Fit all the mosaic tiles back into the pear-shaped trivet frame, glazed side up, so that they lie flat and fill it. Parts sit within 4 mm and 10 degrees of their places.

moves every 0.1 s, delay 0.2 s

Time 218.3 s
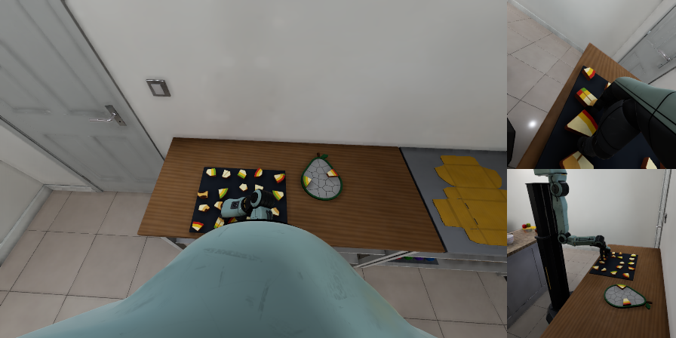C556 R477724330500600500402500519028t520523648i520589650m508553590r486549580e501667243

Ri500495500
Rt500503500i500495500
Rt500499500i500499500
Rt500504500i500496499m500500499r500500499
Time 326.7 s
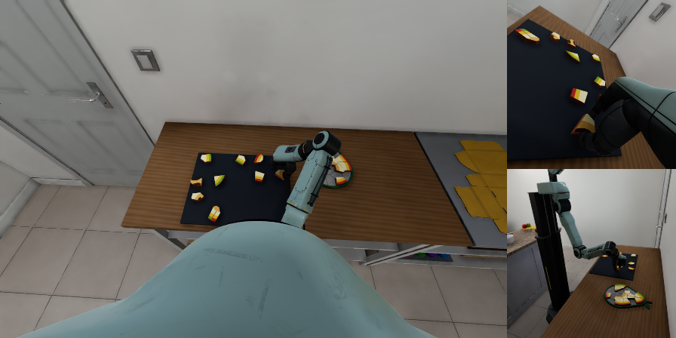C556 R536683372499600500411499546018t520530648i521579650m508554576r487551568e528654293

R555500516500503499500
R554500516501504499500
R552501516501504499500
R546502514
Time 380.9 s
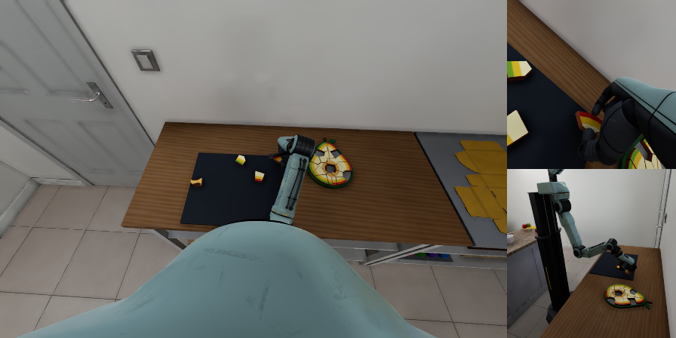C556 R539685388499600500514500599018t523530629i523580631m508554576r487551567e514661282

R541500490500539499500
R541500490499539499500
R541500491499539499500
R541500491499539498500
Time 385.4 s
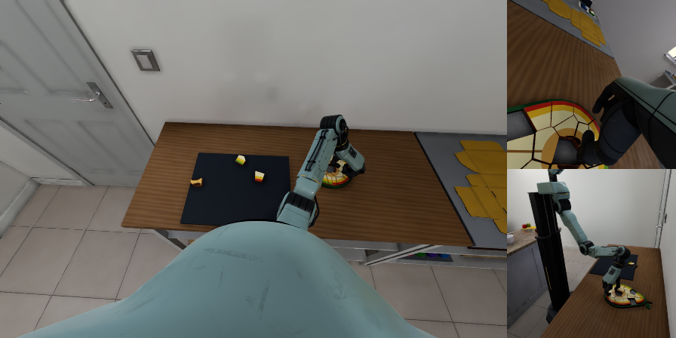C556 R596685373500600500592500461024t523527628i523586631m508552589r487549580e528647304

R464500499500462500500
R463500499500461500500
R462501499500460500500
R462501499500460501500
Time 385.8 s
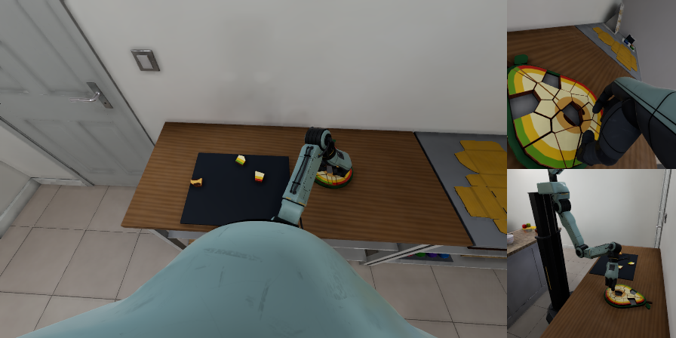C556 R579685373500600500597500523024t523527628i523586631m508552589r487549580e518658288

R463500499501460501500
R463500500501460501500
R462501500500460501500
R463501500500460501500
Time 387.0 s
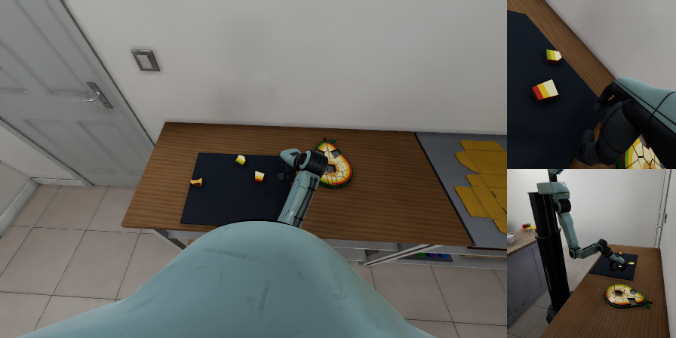C556 R529685371502600501453500588024t523527628i523586631m508552589r487549580e514663276

R462501500499460502500
R465503500499463501500
R471505500499469501500
R479507500499477501500
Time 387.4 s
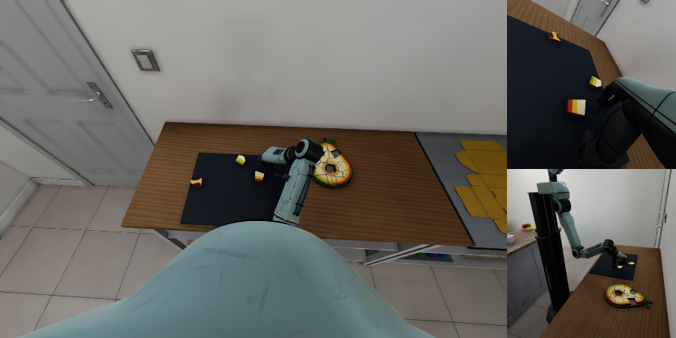C556 R515686371501600501415500552024t523527628i523586631m508552589r487549580e515660285

R487510500499486501500
R493509500499493501500
R497504499499497501500
hold
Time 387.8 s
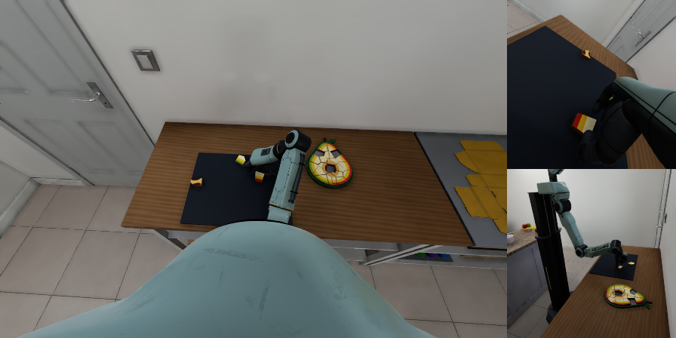C556 R507689371500600500403500524024t523527628i523586631m508552589r487549580e514658290

R500500500
hold
R500501500
R500504500
R500506500
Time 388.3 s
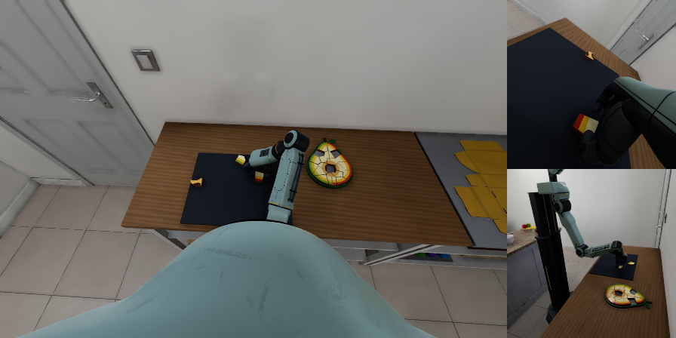C556 R506690371500600500403500523024t523527628i523586631m508552589r487549580e514658290

R500507500
R500506500
R500505500
R500503500
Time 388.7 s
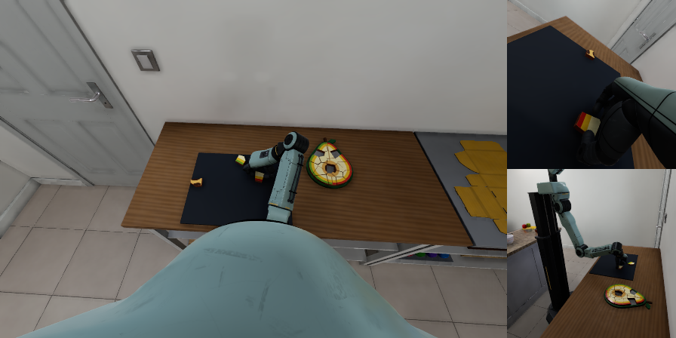C556 R506693371500600500403500523024t523527628i523586631m508552589r487549580e514658289

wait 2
Rt500501500i500498499
Rt500505500i500494499
hold
Ri500495500
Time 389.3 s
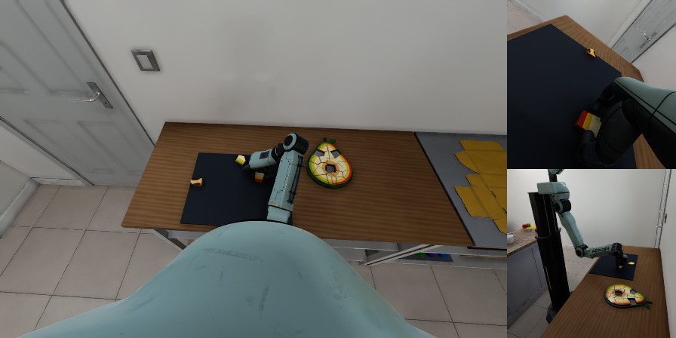C556 R506694371500600500403500523021t523528628i523584630m508552589r487549580e514658289

Rt500499500i500498500
Rt500504499i501494498m500500498r500500498
Rt501509497i502491496m500500496r500500496
Rt501511496i502490495
Rt501512496i502488495m500500496r500500496
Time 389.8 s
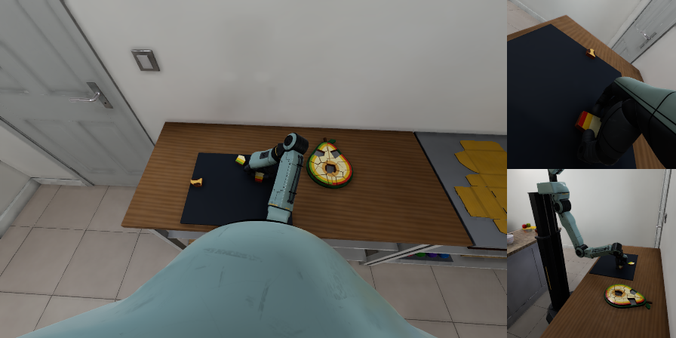C556 R506694371500600500403500523019t522529629i523582631m508553587r487549578e514658289

R500498500m500500496r500500497
R500494500m500500496r500500497
R500489500500501500500m500500496r500501497
R501485501500502500500
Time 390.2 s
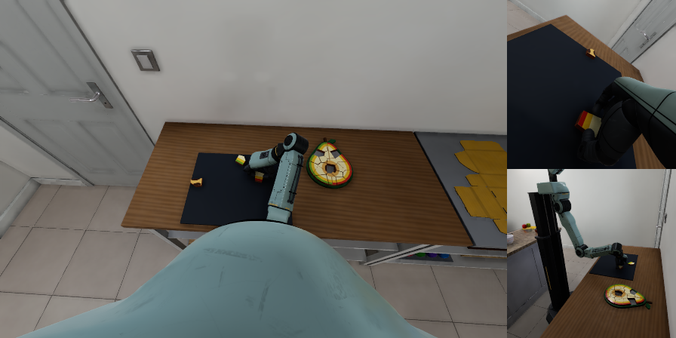C556 R506693371500600500403500523019t523529629i523582631m508553583r487549574e514658289

R503485502500507500500m500500496r500501497
R505488503500513500500
R508493504500521500500m500501497r500501497
R511496507500528500500
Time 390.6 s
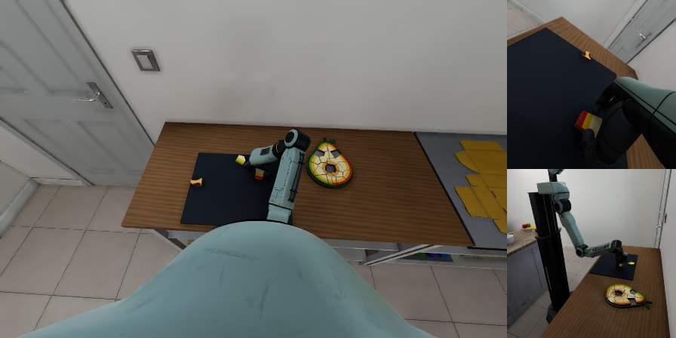C556 R507687371500600500406500533019t523529629i523582631m508553577r487550570e514658289

R513498508500534500500
R514499509500537500500
R514500509501538499500
R515500509501539499500
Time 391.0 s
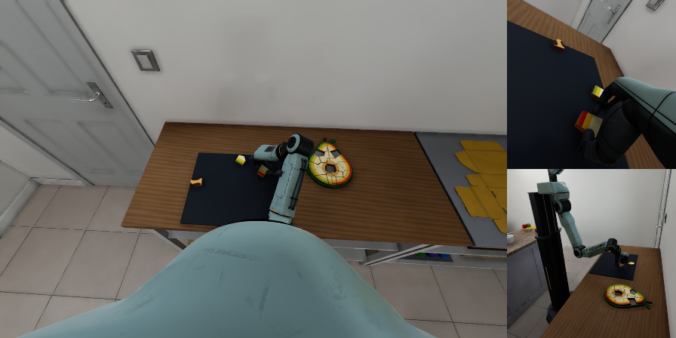C556 R512685374499600499427500569019t523529629i523582631m508554576r487551568e512662281

R515500509500539499500
R515500510500539499500
R514500510501539499500
R514500510501539499500
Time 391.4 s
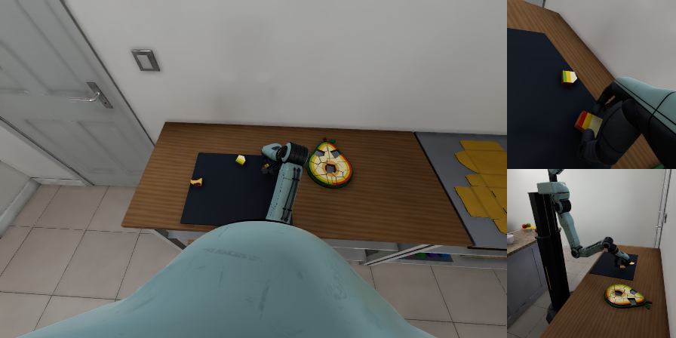C556 R519685379499600499478501597019t523529629i523582631m508554576r487551568e509664275

R514500510500539499500
R515500510500539499500
R515500510500539499500
R514502509500538499500
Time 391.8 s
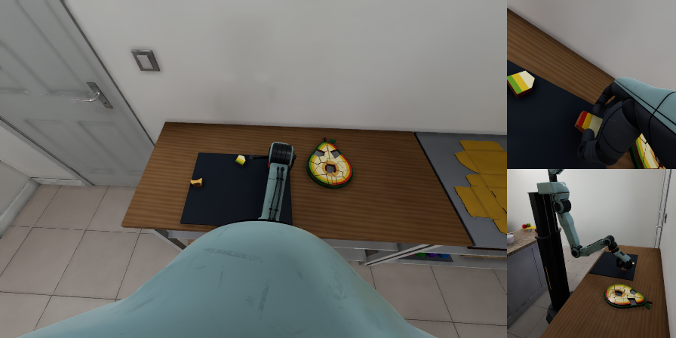C556 R525686383499600499536501593019t523529629i523582631m508554576r487551568e506664277

R512503508500533498500
R510505507499526498500
R506507505499518499500
R504508503500511499500
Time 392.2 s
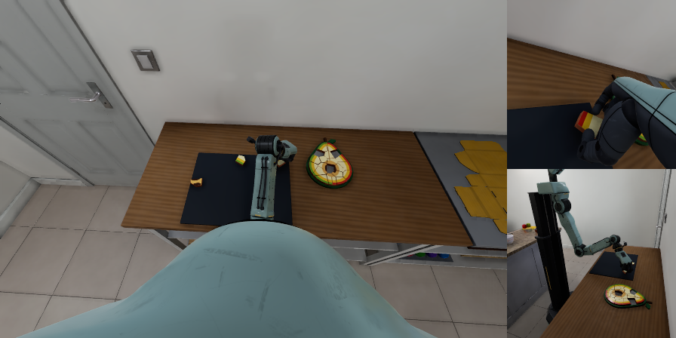C556 R531687387500600500581500559019t523529629i523582631m508554576r487551568e504661285

R502505501500505500500
hold
R500500500500500499500
hold
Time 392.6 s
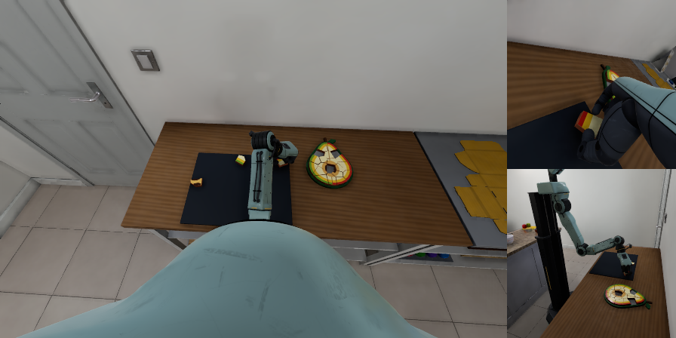C556 R532689388499600500586500550019t523529629i523582631m508554576r487551568e504660287

R499500500500500500500
hold
R500503500
R500508500
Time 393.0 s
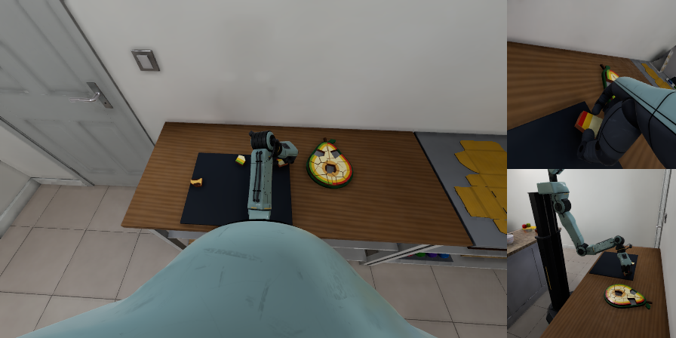C556 R532689388500600500586500550019t523529629i523582631m508554576r487551568e504660287

R500509499
R500507500
R500505500
R500504500
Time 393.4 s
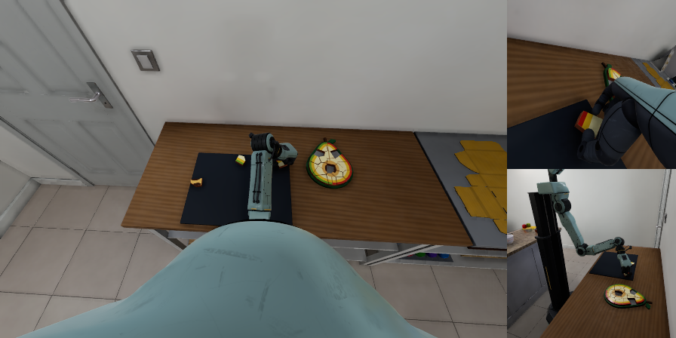C556 R532693388500600500586500550019t523529629i523582631m508554576r487551568e504660286

hold
hold
Rt500510496i501490496r500501499
Rt500504499i500496499r500501500
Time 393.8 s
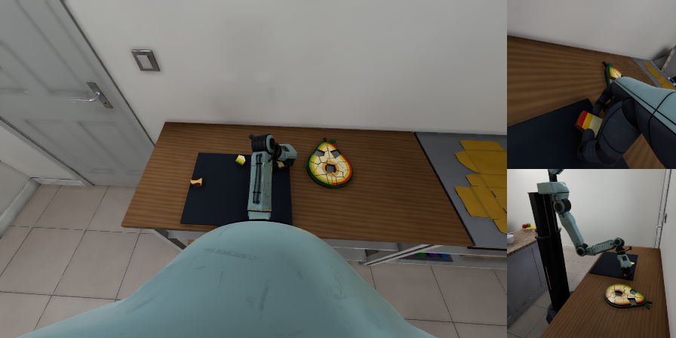C556 R532694388500600500586500550019t523529629i523582631m508554576r487551568e504660286

Rt500499500i501500500r500499500
Ri500501500r500499501
Rt500498500
Rt500498500i499503500m500499502r500500502
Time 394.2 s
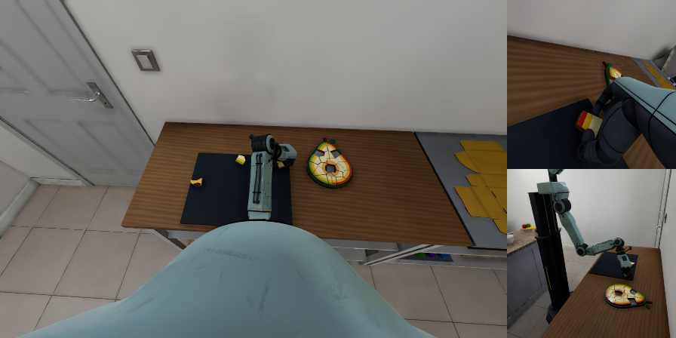C556 R532694388500600500586500550020t523529629i523582631m508554576r487551568e504660286

Rt499495500i499506500m500499507r500498506
Rt499495500i499507500r500498507
Rm500500507r500499507
Ri500502499m500500507r500500505
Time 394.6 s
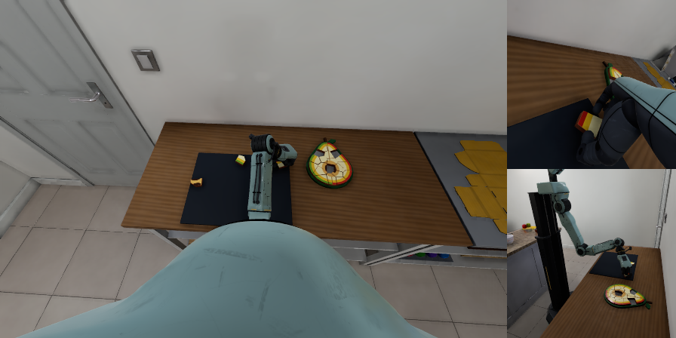C556 R532694388500600500586500550027t522524629i522588631m508552582r487549573e504660286

Rr500500504
Rm500500504
hold
hold
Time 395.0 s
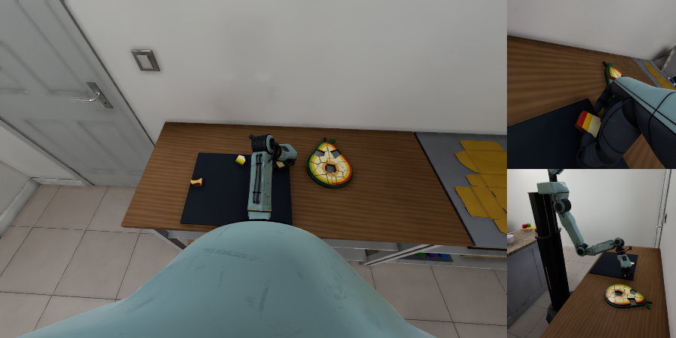C556 R532694388500600500586500550029t522523629i522590630m508552590r487549579e504660286

R500499500
R500497500
R500494500
R500489499
R500485500500498500500
R500485500500493500500
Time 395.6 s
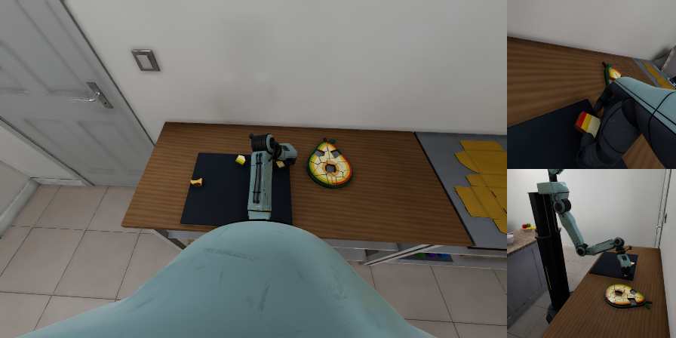C556 R532692388500600500586500550029t522523629i522590630m508552590r487549579e504660287

R500488500500487500500
R500493501500479500500
R501497501500472500500
R501499501500467500500
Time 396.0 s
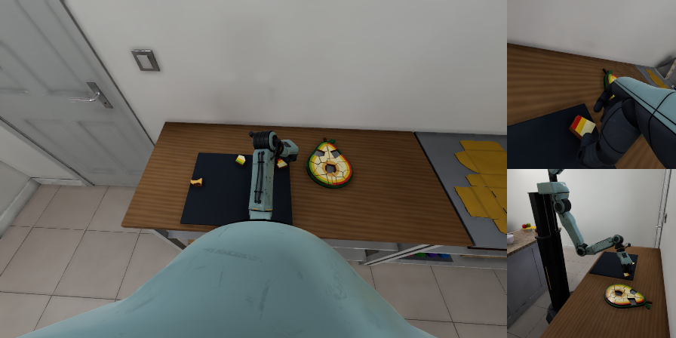C556 R532686388500600500575500567029t522523629i522590630m508552590r487549579e505661285

R500500501500465501500
R500500501500464501500
R501500501500464500500
R501500501501464500500
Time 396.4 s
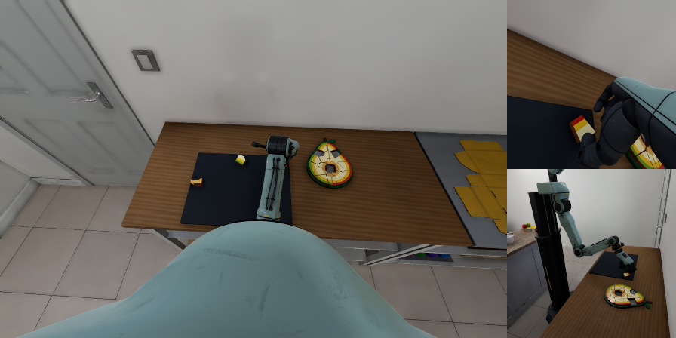C556 R532686388500600499538500592029t522523629i522590630m508552590r487549579e509662282

R500501502500464501500
R500503502500466501500
R500505501500471501500
R500507500500478501500
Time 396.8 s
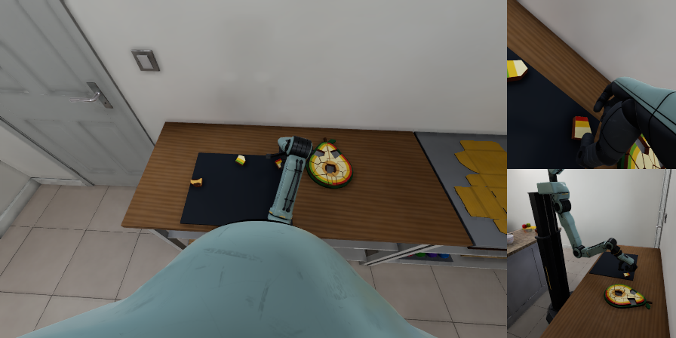C556 R532686389501600500478500598029t522523629i522590630m508552590r487549579e515660285

R500509500500485501500
R500509500500491501500
hold
hold
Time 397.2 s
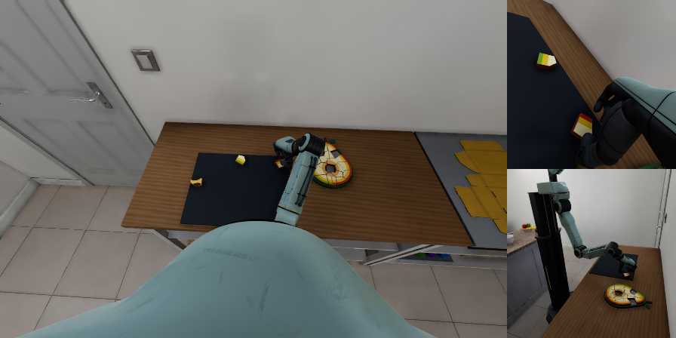C556 R532690389500600500454500589029t522523629i522590630m508552590r487549579e519658289

hold
R500503500
R499506500500501500500
R499507500
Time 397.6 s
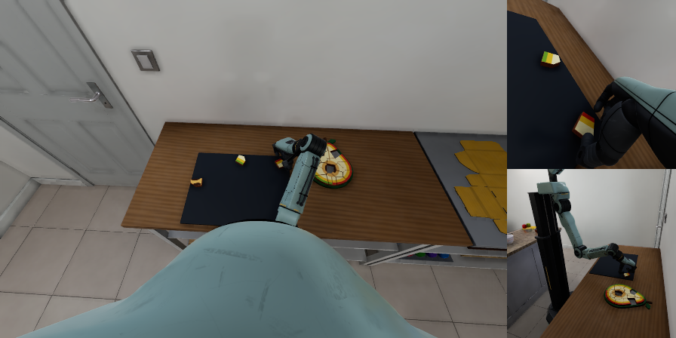C556 R532691389500600500454500589029t522523629i522590630m508552590r487549579e519658289

R500507500
R500506500
R500504500
hold
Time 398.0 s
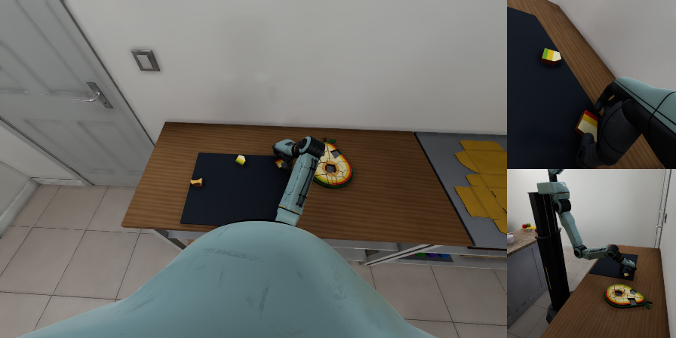C556 R532693389500600500455500589029t522523629i522590630m508552590r487549579e518658288

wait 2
Rt500503499i500497500
R500500500t500505499i500495500
hold
Rt500504500i500495500
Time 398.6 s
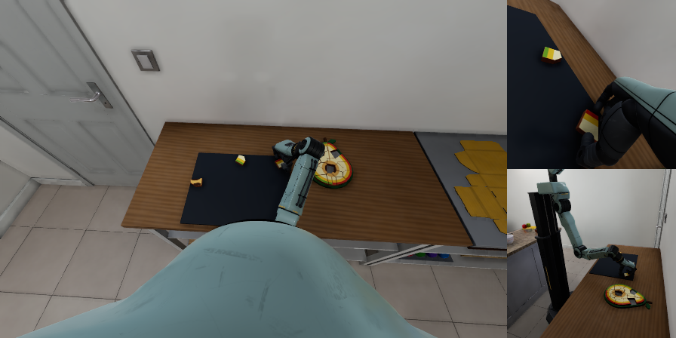C556 R532694389500600500455500589026t522525628i522587630m508552590r487549579e518658288

Rt500499500i500499500
Rt501503499i501496498m500500498r500500499
Rt501508498i501492497m500499496r500500496
Rt501511497i502490496
R500498500m500500496r500500496
R500496500t501512497i502488497m500500496r500500497
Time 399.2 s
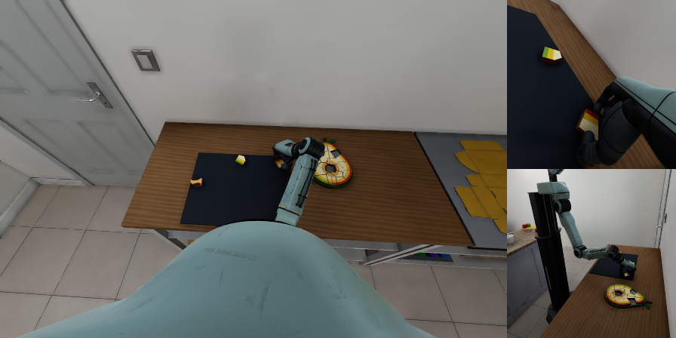C556 R532694389500600500455500589023t522526629i522585630m508552586r487549576e518658288

R500491500m500500496r500500497
R501486500500501500500i501488496m500500496r500501497
R507485501500504500500
R514487503500510500500m500500496r500501497
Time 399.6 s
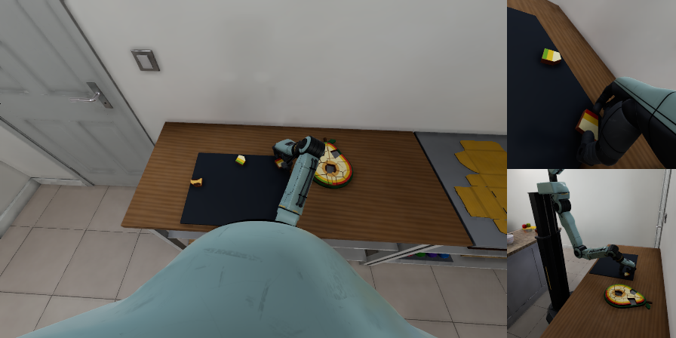C556 R532691389500600500455500589023t522526629i523585631m508552582r487549573e519658288

R524490505499517500500
R534494507499523500500m500501497r500501497
R543497508500529500500
R549499509500533499500
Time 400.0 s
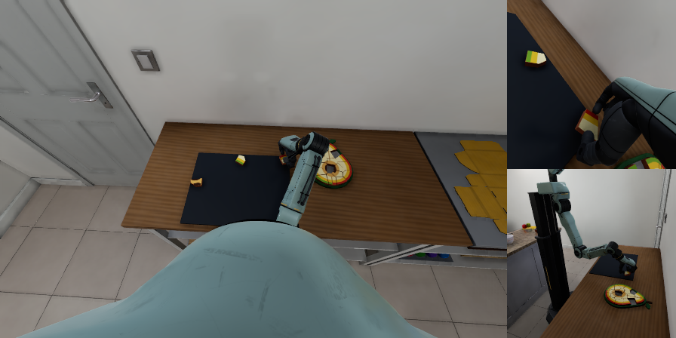C556 R540686391499600499473500596023t523526629i522585631m508552578r487550569e521657290

R551500510500535499500t500512496m500501499r500501499
R552500511500537499500
R553500511501537498500
R552499511501536498500
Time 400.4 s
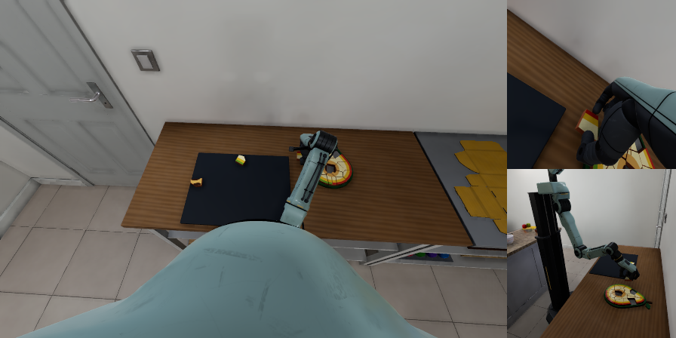C556 R561686395499600499523501597024t522526629i522585631m508553576r487551568e524655293

R552500510500536499500
R552501510500536499500
R548502510500533498500
R539504508500528498500
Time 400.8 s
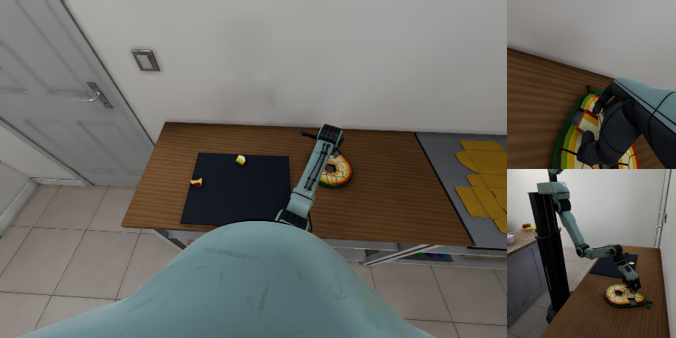C556 R584686400498600500571501571024t522526629i522585631m508554576r487551567e530648303

R528506505500520498500
R518508503500512499500
R509507502500507499500
hold
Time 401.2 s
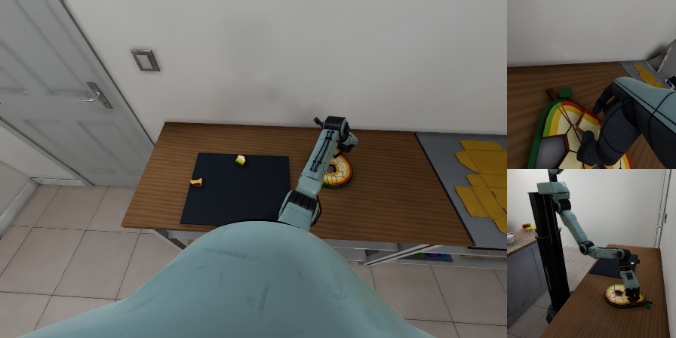C556 R600688403499600500592501539024t522526629i522585631m508554576r487551567e535639311

hold
R500499500
hold
hold
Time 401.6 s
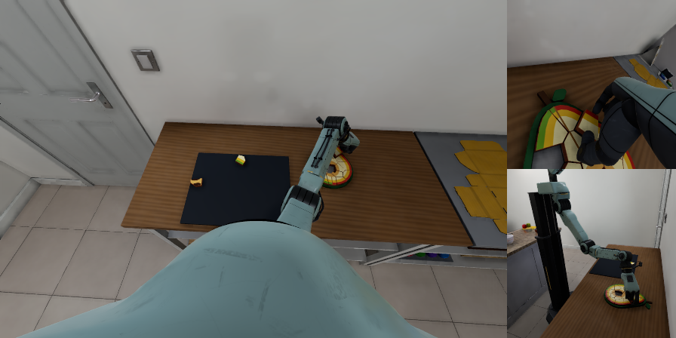C556 R601689403500600500593500537024t522526629i522585631m508554576r487551567e535638312

hold
R499501500500501500500
R499503500
R499505500
R499505499
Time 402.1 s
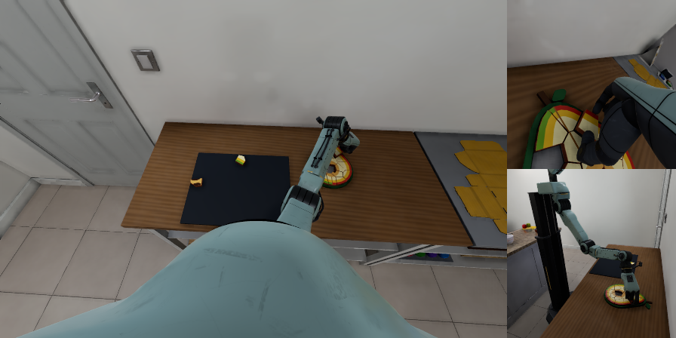C556 R601690403500600500593500536024t522526629i522585631m508554576r487551567e535638312

R499505499
R500504500
R500503500
R500502500
